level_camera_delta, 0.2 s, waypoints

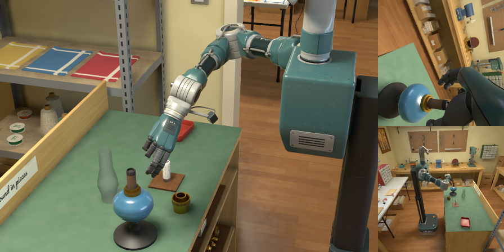R -105 835 1286, -49 87 6, -9 1 -100, 70, tips 15 4 124, 24 90 125, 6 90 125, -10 40 66, -22 39 60. Base. Camera 1084, 0 49 87, 100 1 0

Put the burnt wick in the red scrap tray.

R486470478500502512501t500500500i500500500m500500500r500500500l500500500 B500500500
